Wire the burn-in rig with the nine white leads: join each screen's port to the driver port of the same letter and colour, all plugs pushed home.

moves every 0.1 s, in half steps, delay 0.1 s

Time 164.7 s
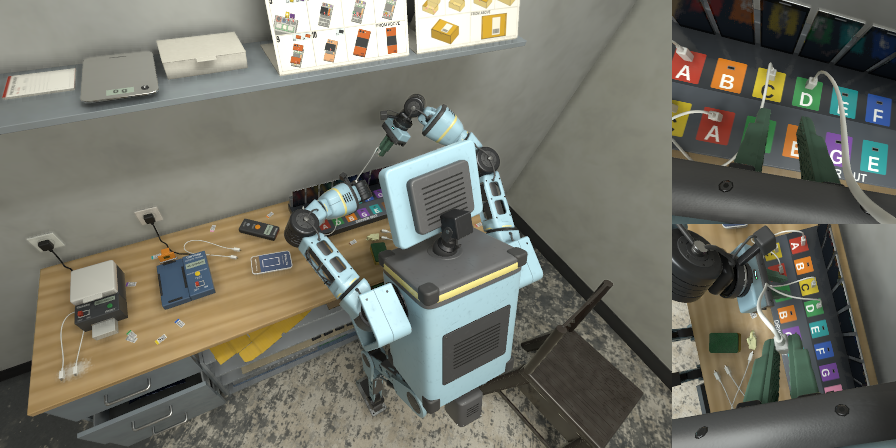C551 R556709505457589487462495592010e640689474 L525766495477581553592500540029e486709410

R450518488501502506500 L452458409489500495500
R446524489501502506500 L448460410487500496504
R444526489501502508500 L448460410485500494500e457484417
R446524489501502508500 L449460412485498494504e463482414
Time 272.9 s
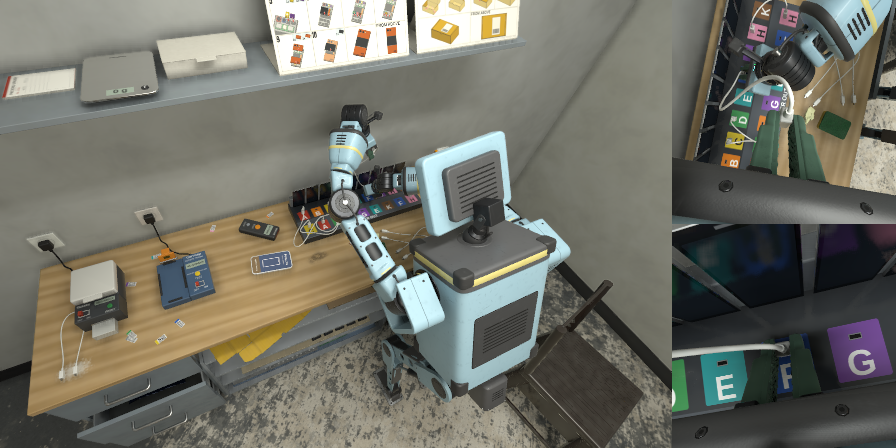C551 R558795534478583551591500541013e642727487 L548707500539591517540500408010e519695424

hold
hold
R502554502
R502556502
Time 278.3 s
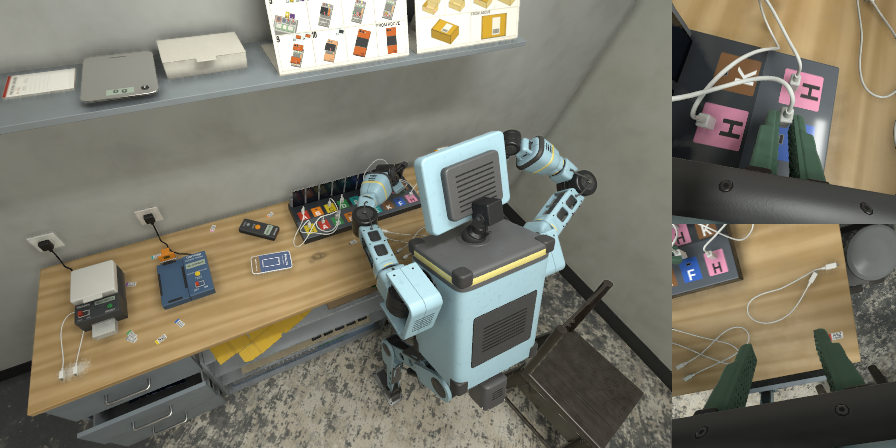C551 R664733507489597523592500540056e739707471 L599786530554580527542502409010e543738443

L495522495
L500514498
hold
hold
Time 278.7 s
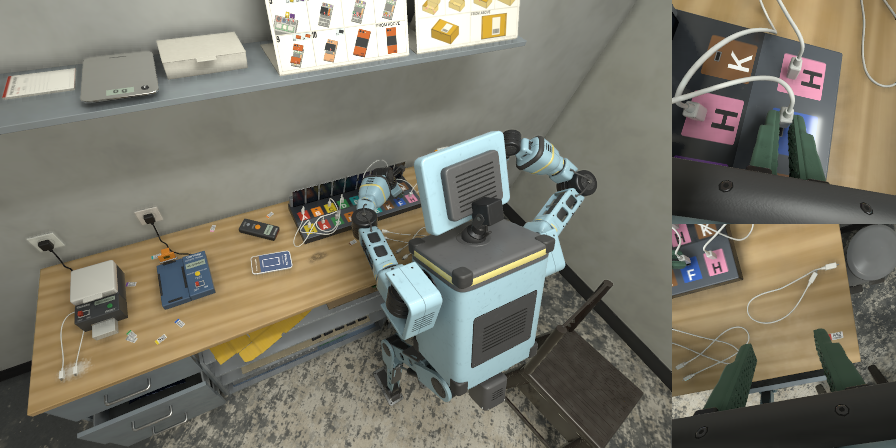C551 R664733507490597523592500540056e739707471 L598790529555580524541500409010e543741443

hold
hold
L496502497500500498500
L491504495501500496500
L489504493501502494500
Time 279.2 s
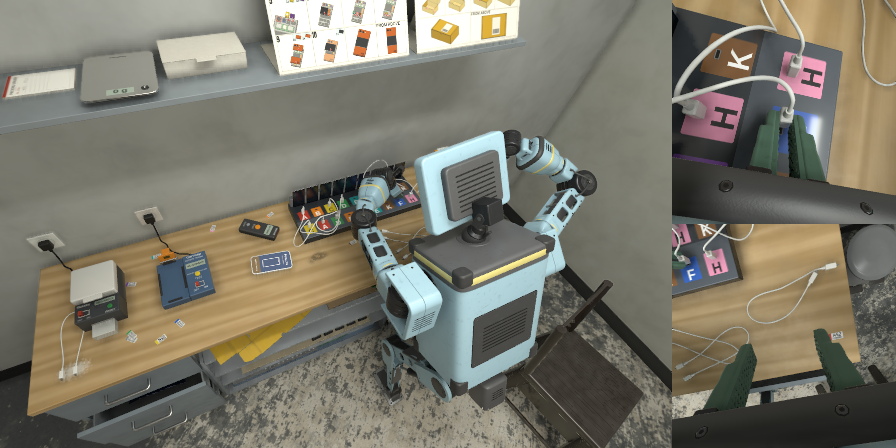C551 R665733507489597523592500540056e739707471 L597791529555579525541500409010e543741443

L491504493
L494508497500500498500
L500510500
L504508501
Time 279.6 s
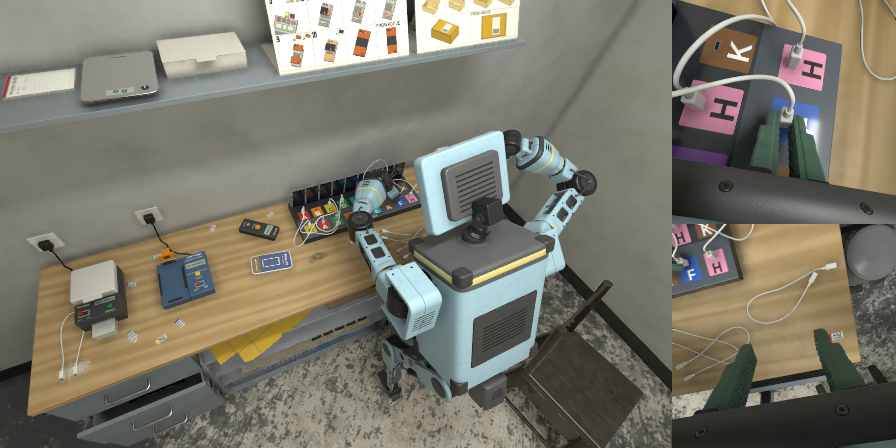C551 R664733507490597523592500540056e739707471 L596792528558578524540499408010e540743441

L508508503
L511510505
L511512505
L504520501
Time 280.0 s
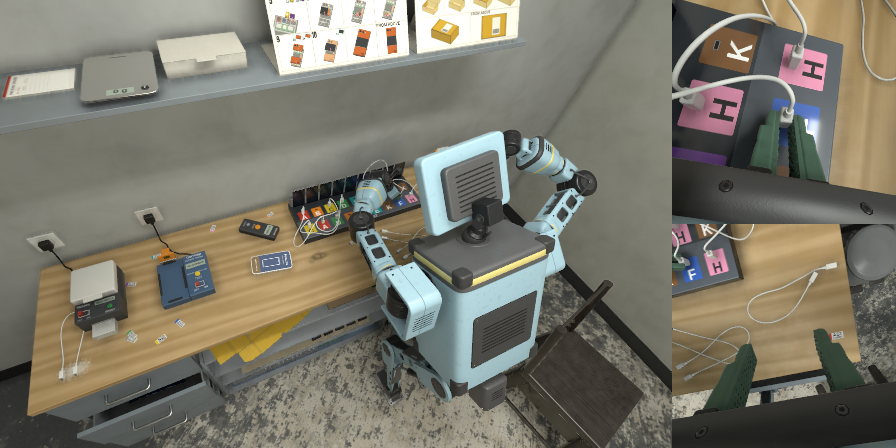C551 R664733507490597523592500540056e739707471 L596792528558578524540499408010e541744442

L496528499
L496542499
L498554498498500502500
L500556500
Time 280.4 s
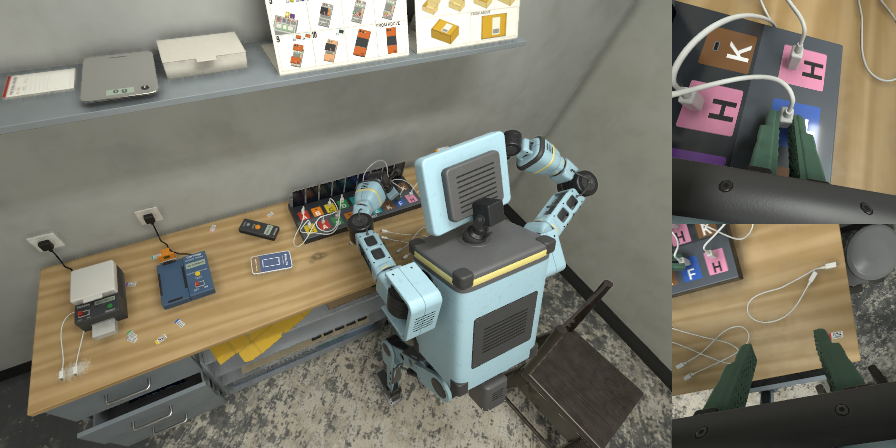C551 R665733506489597523592500540056e739707471 L596793528560576526540500408010e540745441

hold
hold
L498526498
L498506498
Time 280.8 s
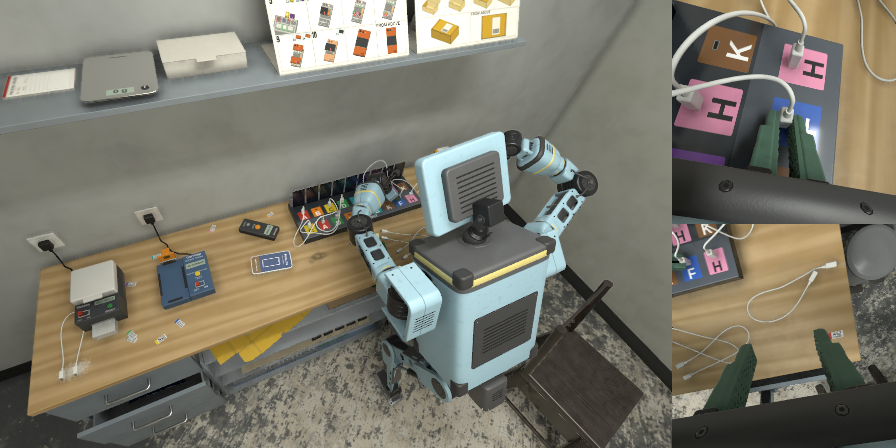C551 R665733506490597523592500540056e739707471 L596794528561575527540500408010e540747441

L500502498
hold
L498502498
hold
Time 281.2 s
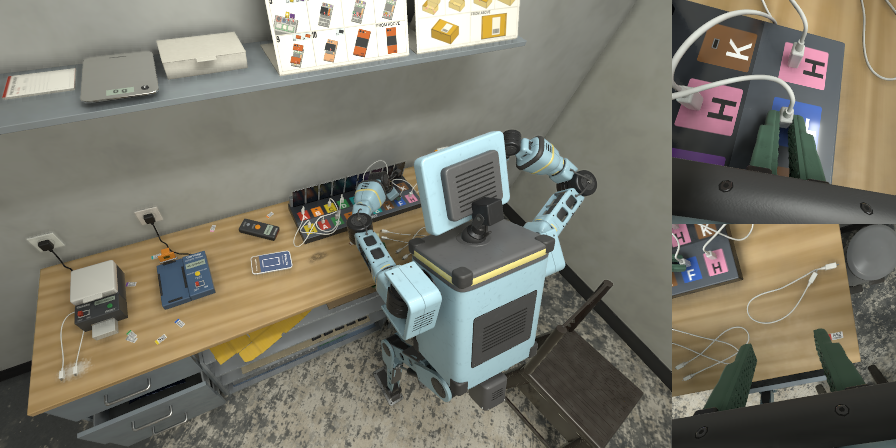C551 R665733507489597523592500540056e739707471 L596794528559577525540500408010e540746441

L498502498498500502510
hold
hold
hold
